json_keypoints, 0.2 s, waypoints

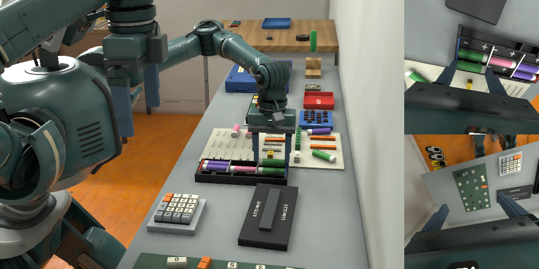R 319 -264 327, 0 0 -100, 0 100 0, 110. L 472 199 42, 0 0 -100, -100 -2 0, 64. Base. Camera 564 -907 577, -21 89 -39, 98 22 -4
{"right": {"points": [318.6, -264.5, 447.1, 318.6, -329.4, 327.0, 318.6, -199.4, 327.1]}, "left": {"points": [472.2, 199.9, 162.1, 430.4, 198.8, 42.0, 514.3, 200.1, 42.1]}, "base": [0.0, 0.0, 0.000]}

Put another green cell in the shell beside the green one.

{"right": {"points": [318.5, -264.4, 447.1, 318.5, -329.4, 327.1, 318.5, -199.4, 327.1]}, "left": {"points": [473.1, 199.4, 155.8, 436.3, 198.3, 35.8, 510.3, 199.5, 35.9]}, "base": [-0.2, 0.2, 0.000]}
